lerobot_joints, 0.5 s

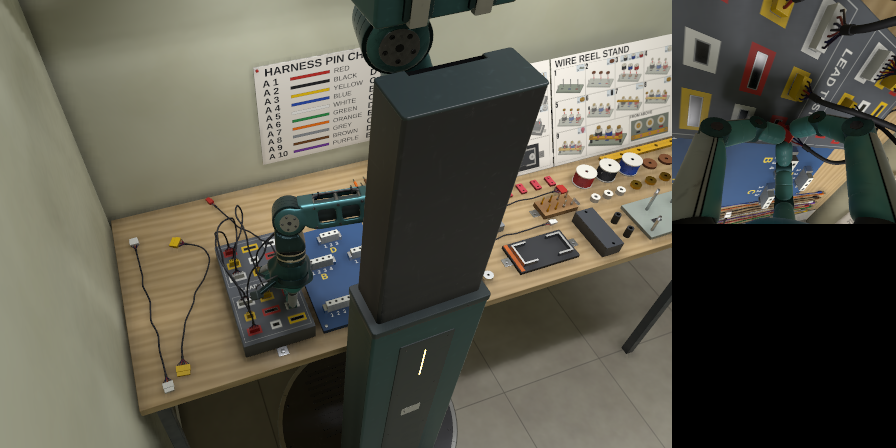R joints -77 -20 106 22 -84 82, 129 180 834, 32 1 -95, 94 -15 32, 10, tips 0 -8 134, 14 8 139, -14 8 138. Torso joints 830. Base. Camera -630 386 1924, 61 -26 -75, -38 -93 2
{"j1.pos": -76.6, "j2.pos": -20.5, "j3.pos": 105.6, "j4.pos": 21.7, "j5.pos": -84.3, "j6.pos": 81.7, "grip.pos": 7, "thumb_x.pos": 0.0, "thumb_y.pos": -7.9, "thumb_z.pos": 134.1, "index_x.pos": 13.9, "index_y.pos": 8.0, "index_z.pos": 138.6, "middle_x.pos": -13.9, "middle_y.pos": 8.0, "middle_z.pos": 138.4, "t1.pos": 829.6, "forward.pos": 0.0, "left.pos": 0.0, "turn_left.pos": 0.0}

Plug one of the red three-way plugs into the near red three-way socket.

{"j1.pos": -77.3, "j2.pos": -20.0, "j3.pos": 104.1, "j4.pos": 21.8, "j5.pos": -83.8, "j6.pos": 81.3, "grip.pos": 0, "thumb_x.pos": 0.0, "thumb_y.pos": -10.7, "thumb_z.pos": 136.2, "index_x.pos": 4.2, "index_y.pos": 2.4, "index_z.pos": 133.3, "middle_x.pos": -4.3, "middle_y.pos": 2.5, "middle_z.pos": 133.2, "t1.pos": 829.5, "forward.pos": 0.0, "left.pos": 0.0, "turn_left.pos": 0.0}
